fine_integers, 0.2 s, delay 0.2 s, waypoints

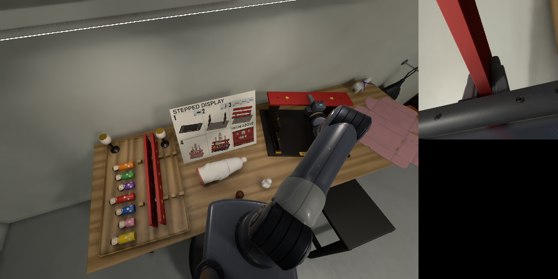R 758 -309 170, 100 8 0, 0 0 -100, 12. Base. Head 6 57. Camera 11 160 825, 54 6 -84, 10 -99 0
75845,-30901,16999,-12479,11462,-11472,1182,0,0,0,1050,9953

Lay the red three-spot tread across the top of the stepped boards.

75897,-30942,16873,-12522,11467,-11390,2381,-40,-7,-1,938,9917
